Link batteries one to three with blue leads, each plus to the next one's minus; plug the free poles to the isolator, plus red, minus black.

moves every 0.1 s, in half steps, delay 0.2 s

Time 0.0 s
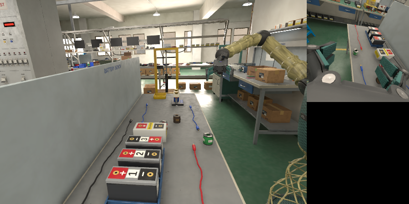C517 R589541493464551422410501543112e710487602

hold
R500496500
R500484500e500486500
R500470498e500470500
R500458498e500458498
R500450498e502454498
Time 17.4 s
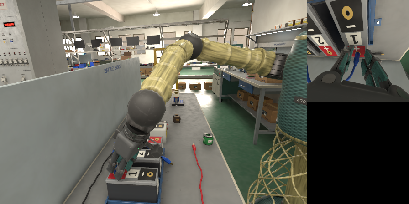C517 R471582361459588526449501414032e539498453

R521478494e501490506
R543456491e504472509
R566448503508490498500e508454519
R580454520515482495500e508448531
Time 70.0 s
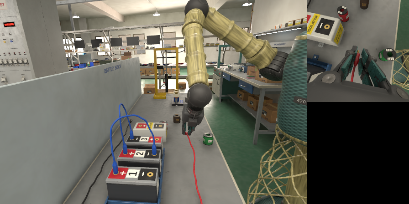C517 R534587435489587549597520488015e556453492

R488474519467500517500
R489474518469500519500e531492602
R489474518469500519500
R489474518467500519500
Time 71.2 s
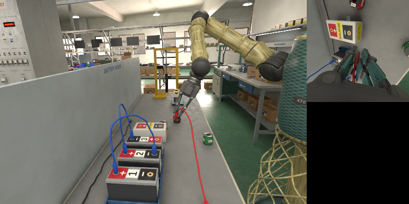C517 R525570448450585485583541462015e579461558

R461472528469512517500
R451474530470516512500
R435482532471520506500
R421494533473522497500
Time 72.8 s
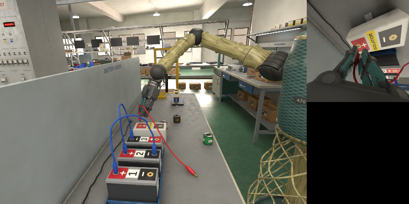C517 R482578465462587468567502425015e574480568

hold
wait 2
R502500498
R501500496
hold
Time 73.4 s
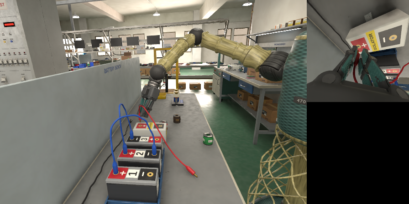C517 R482579465462587468567502425015e574481568

hold
R502498500
hold
R500500500
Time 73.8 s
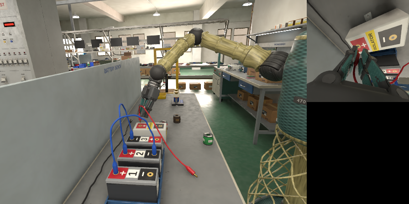C517 R482579464462587468567502425015e574480568

R498510500
R496518503502500498500
R498520502
R500516500500500500500
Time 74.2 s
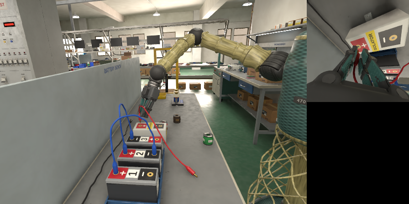C517 R481580465462587468567502425015e573481567

R502514498
R502516498
R500520500
R500522500e494512499
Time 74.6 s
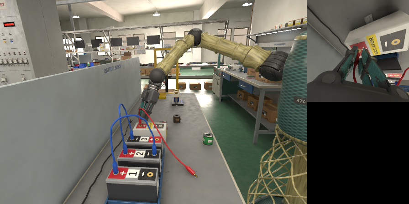C517 R481584465463587468567501425015e572481566

R500526500e491514498
R500530500
R500526500
hold
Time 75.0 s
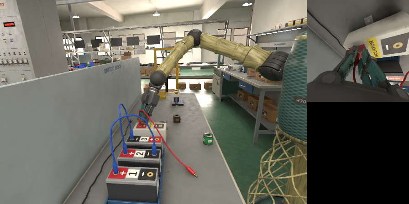C517 R481588465462587468567502425015e571483567

hold
R502508500
R502496500
R502494500
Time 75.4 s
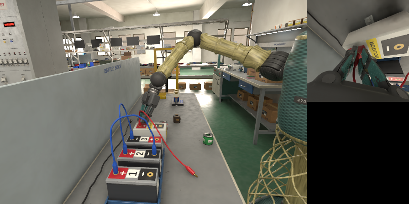C517 R481588465461586467567502425015e571483567

hold
hold
R502494500500500500517
hold
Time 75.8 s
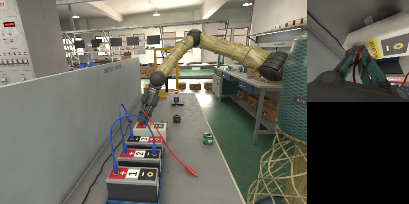C517 R481587465463587469567501425015e571482566

hold
hold
R509484502
R526456509500500498500e531498532
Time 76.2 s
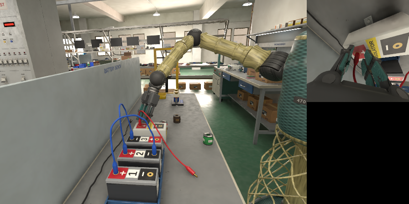C517 R481587465463587468567501425032e572482566

R546438507494504491500
R556438493484508481500
R552448477480512473500
R548462466480514471500
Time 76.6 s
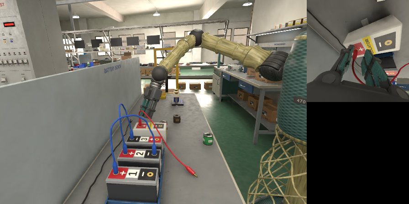C517 R488577466466588466565496424032e579483574

R545470460478514472500
R545476458478516472500e499516506
R542482457480518471500e497514505
R540486455480518471500
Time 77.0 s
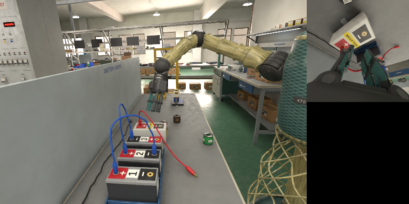C517 R498569459479587455553472420032e581484576

R537488454482520473500
R537490454484522473500
R535494452484522473500
R535498452486522472500
